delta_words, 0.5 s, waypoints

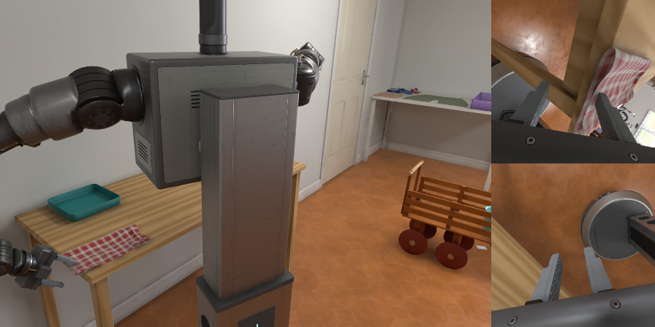R 77 529 1218, -6 100 -3, 49 0 -87, 30. L -521 704 881, 47 66 58, 42 -75 52, 62. Base. Camera 692, 1 36 93, 100 -3 0

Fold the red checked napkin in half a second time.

R up 1 L right 4 up 8 away 8 tipaway 12 tipright 9 close 22 B500500500
